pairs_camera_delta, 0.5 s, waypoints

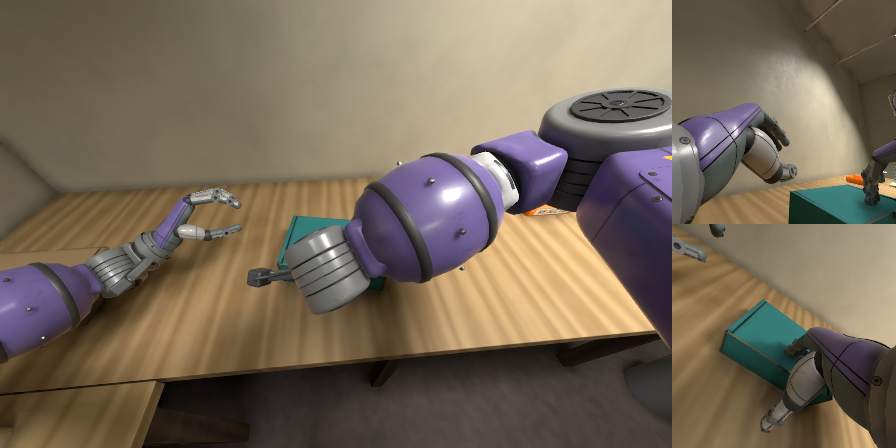R -13 104 441, 0 69 72, 11 -72 69, 96, tips 15 -10 124, 21 104 125, 4 105 125, -12 105 122. L -208 -15 457, 91 -1 41, -5 99 14, 30, tips 15 -24 124, 21 -70 125, 4 -69 125, -13 -70 121. Base. Head 0 46. Camera 475, 0 -69 -72

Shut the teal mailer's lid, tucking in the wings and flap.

R: position x=+0 y=-14 z=-14 rotation rx=-0.4 ry=+0.0 rz=+0.1 grip=-24 thumb thumb_x=+0 thumb_y=+15 thumb_z=+1 index index_x=+0 index_y=-14 index_z=+1 middle middle_x=+0 middle_y=-14 middle_z=+0 ring ring_x=+0 ring_y=-12 ring_z=+0 | L: position x=-4 y=-13 z=-10 rotation rx=-0.2 ry=-3.9 rz=+8.2 grip=+29 thumb thumb_x=+0 thumb_y=+16 thumb_z=+0 index index_x=+0 index_y=-16 index_z=+0 middle middle_x=+0 middle_y=-16 middle_z=+0 ring ring_x=+0 ring_y=-16 ring_z=+0 | base forward=+0 left=+0 turn_left=+0.0 | head pan=+0.1 tilt=+0.0
